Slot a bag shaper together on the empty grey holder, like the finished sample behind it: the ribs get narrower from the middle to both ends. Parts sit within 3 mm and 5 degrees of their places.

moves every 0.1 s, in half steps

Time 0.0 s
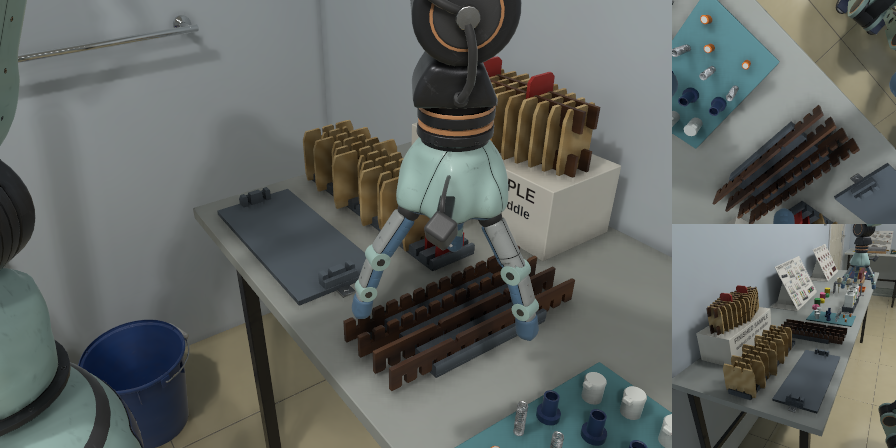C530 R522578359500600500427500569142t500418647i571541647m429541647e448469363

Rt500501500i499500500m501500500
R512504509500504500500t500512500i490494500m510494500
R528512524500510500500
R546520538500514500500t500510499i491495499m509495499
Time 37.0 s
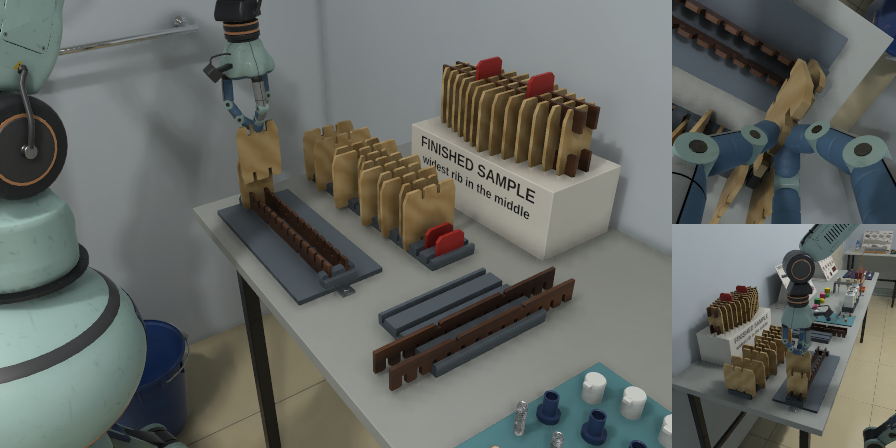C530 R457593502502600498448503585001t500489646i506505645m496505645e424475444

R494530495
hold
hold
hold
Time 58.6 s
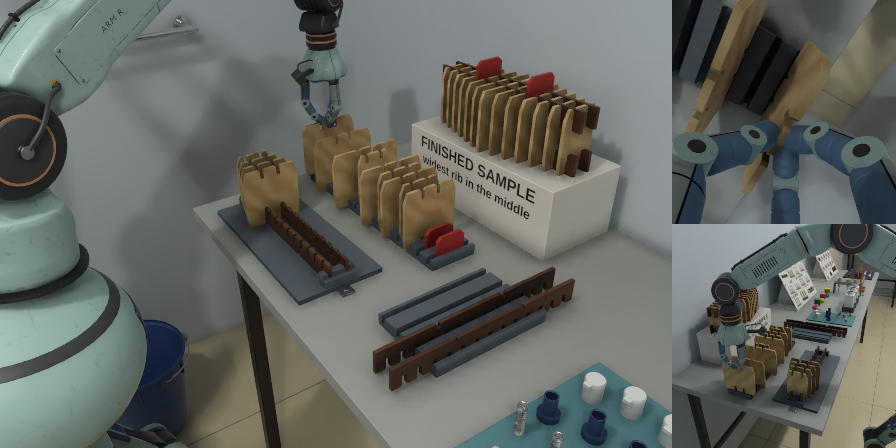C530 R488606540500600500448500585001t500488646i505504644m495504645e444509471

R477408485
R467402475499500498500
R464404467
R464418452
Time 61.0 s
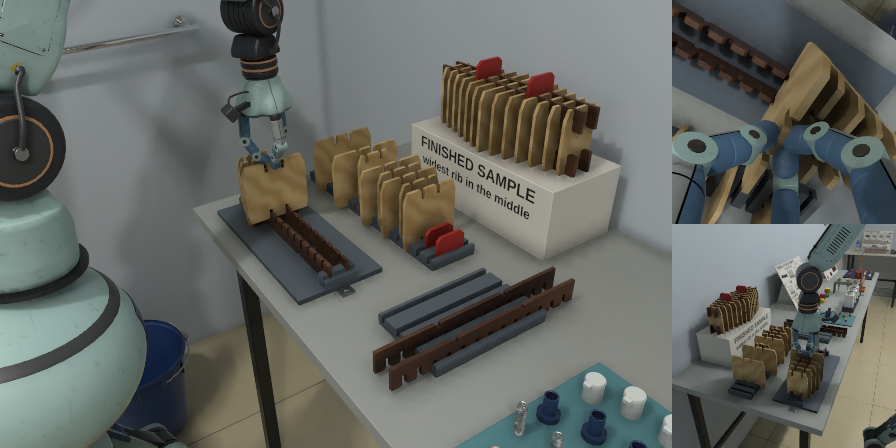C530 R465603486502600498447502585001t500488646i505504644m495504645e429475441

R500520500
R502516499501500502500
R502512499
hold
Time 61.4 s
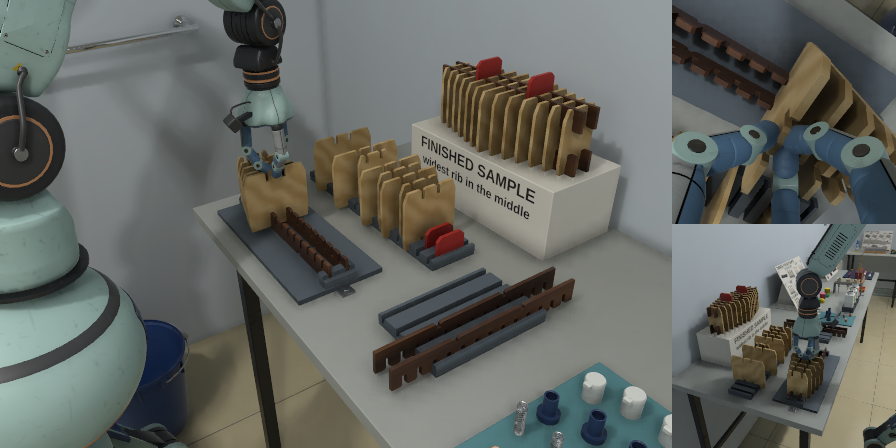C530 R465607486501600499447502585001t500488646i505504644m495504645e431477443

R500502500
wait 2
Rt500520488i479487483m522486481
Rt500515492i486490489m516490488
Rt500504497i498498497m502497496
Rt500496500i508503502m492503501
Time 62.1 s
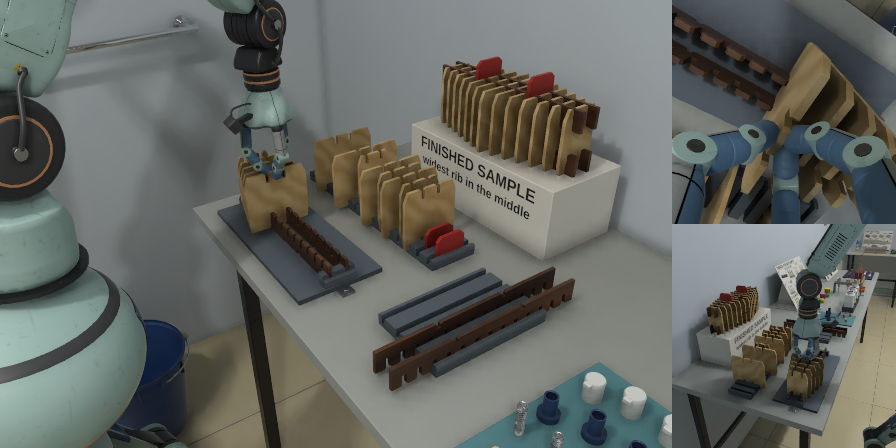C530 R465607486501600499447502585002t500488646i506505644m494505645e431477443

Rt500495500i508503502m491503501
Rt500496501i508503503m492503502
R500496500i504502501
R501472502t500500501
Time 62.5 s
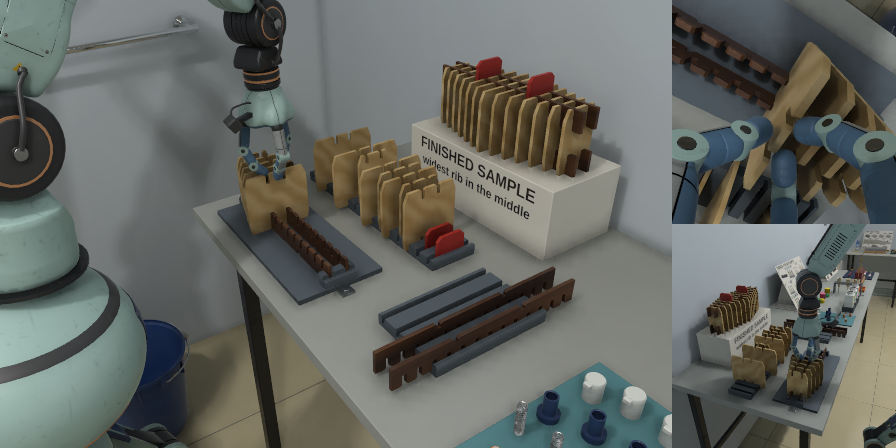C530 R465606486501600499447502585018t500483647i514508647m486508647e431477443

R507450510t500501500
R526460538m501500500
R548486569
R560502585501500502500
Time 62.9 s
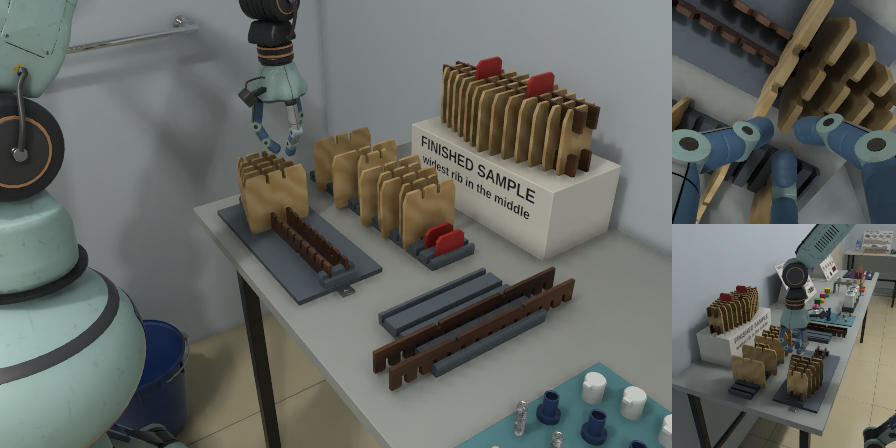C530 R473599496501600499447502585017t500483647i514509646m486508647e432478444

R560508585
R559508583
R557506585m499500500
R557506585
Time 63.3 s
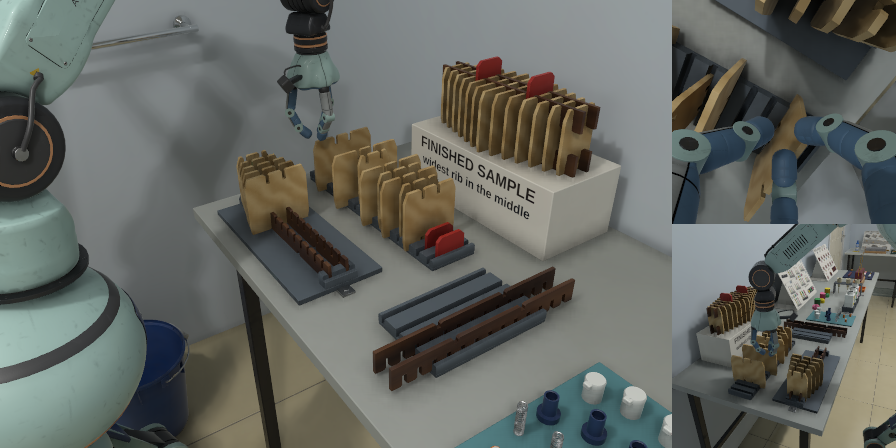C530 R484600513500600499447501585017t500484647i514509646m486508647e440489456

R558508582503500498500
R547506567
R533504548
R518502524
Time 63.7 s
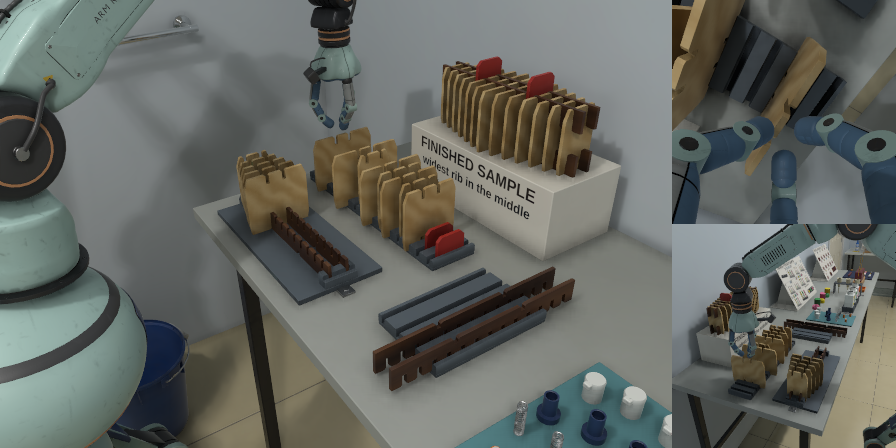C530 R495602528501600500447501585018t500484647i514509646m485508647e446502464

hold
R500500500
hold
R500502500
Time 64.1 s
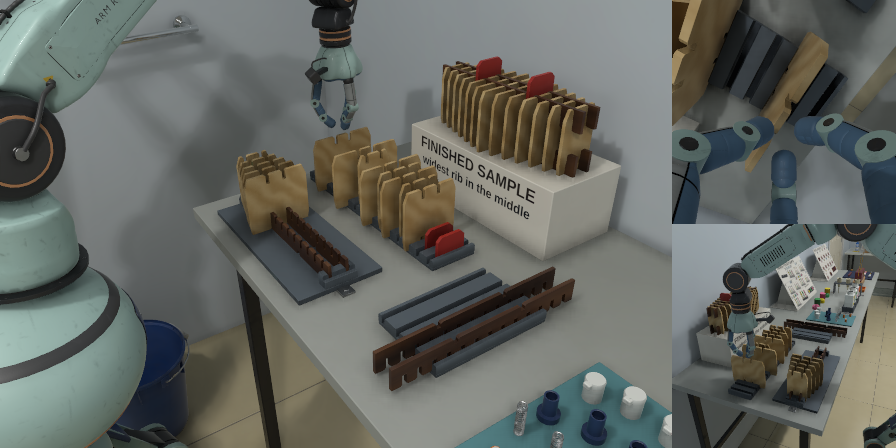C530 R495602528501600500447500585018t500484647i514509646m485508647e447503465

R500514500
R500526500501502502500
R500532500
R500528500
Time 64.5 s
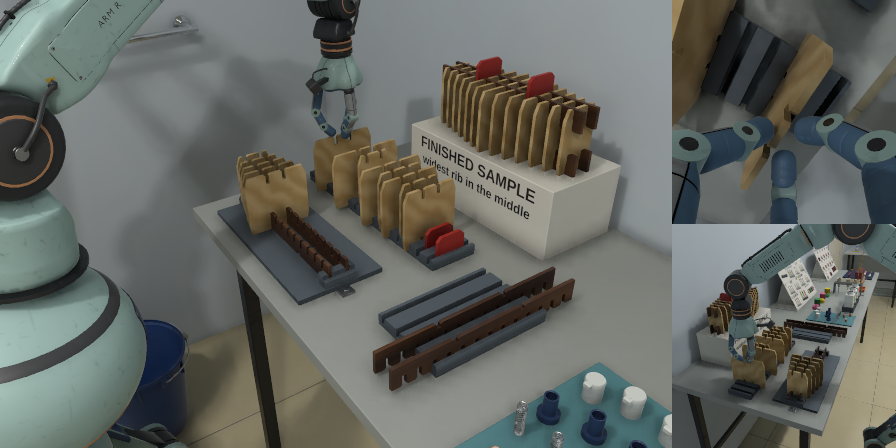C530 R495607528500600501448500585018t500484647i514509646m485508647e448505466

R500516500
hold
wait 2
Rt500505500i496498500m504498500
hold
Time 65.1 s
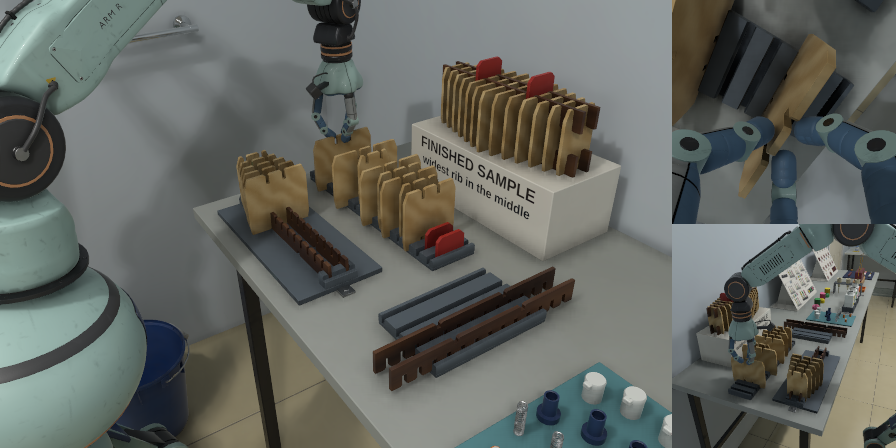C530 R495609528500600501448500585017t500484647i514509646m485508647e448506466

Rt500505500i496497500m505497500
Rt500501500i496497500m505497500
Ri500499500m505497500
Rt500500499m506496499
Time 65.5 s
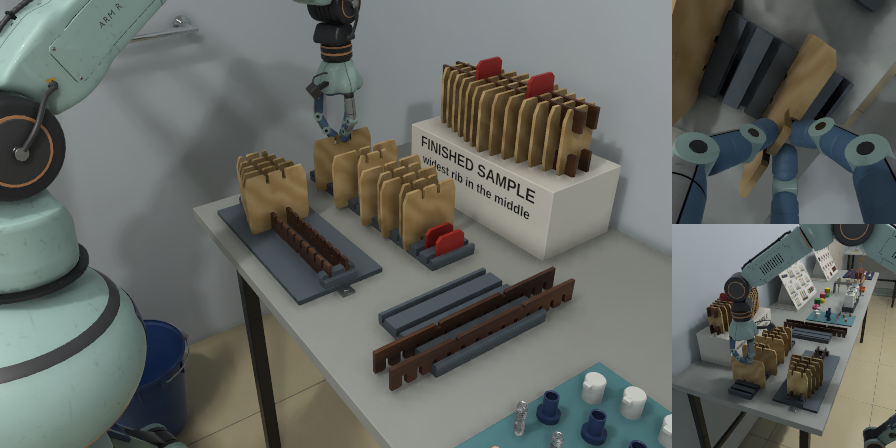C530 R495609528500600501448500585009t500487648i510506647m490506648e448506466

Rt500503499i499499499m504497499
Rt500511495i488493494m510493493
Rt500519490i479488486m518488485
Rt500523486i475485481m524484479
